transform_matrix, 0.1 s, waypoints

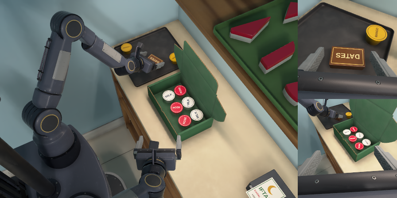R 389 -96 285, 47 72 -50, 87 -49 10, 110. L 594 388 44, 74 34 -57, 42 -91 0, 95. Base. Camera 230 -465 1194, 18 49 -85, 90 -44 -6
right matrix: 0.172 0.866 0.470 0.389 0.485 -0.489 0.724 -0.096 0.857 0.104 -0.504 0.285; gripper: 0.110
left matrix: 0.522 0.418 0.744 0.594 0.240 -0.908 0.343 0.388 0.819 0.000 -0.574 0.044; gripper: 0.095
base: 0.000 0.000 0.000

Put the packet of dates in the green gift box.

right matrix: 0.170 0.866 0.471 0.389 0.485 -0.489 0.725 -0.096 0.858 0.105 -0.503 0.285
left matrix: 0.520 0.419 0.744 0.601 0.239 -0.908 0.344 0.391 0.820 -0.001 -0.573 0.031
